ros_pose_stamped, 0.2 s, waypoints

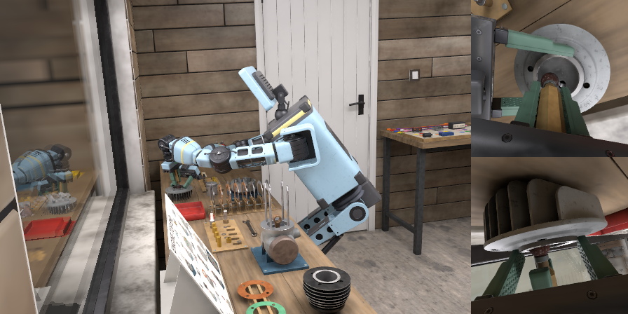R 673 117 61, 30 80 -53, -94 35 0, 68. L 685 114 84, -7 -20 -98, 35 91 -22, 25. Base. Camera 52 2115 672, 16 -96 -23, -99 -15 -6
right_pose: {position: {x: 0.6726, y: 0.1166, z: 0.0609}, orientation: {x: -0.498, y: 0.717, z: 0.278, w: 0.400}}
right_gripper: {position: 0.0685}
left_pose: {position: {x: 0.6845, y: 0.1137, z: 0.0837}, orientation: {x: -0.179, y: -0.978, z: 0.107, w: 0.016}}
left_gripper: {position: 0.0249}
base: {forward: 0.0000, left: 0.0000, turn_left: 0.000}

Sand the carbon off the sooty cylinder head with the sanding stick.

right_pose: {position: {x: 0.6722, y: 0.1154, z: 0.0475}, orientation: {x: -0.503, y: 0.726, z: 0.268, w: 0.385}}
right_gripper: {position: 0.0588}
left_pose: {position: {x: 0.6633, y: 0.1207, z: 0.0837}, orientation: {x: -0.182, y: -0.977, z: 0.114, w: 0.009}}
left_gripper: {position: 0.0004}
base: {forward: -0.0001, left: 0.0000, turn_left: 0.000}
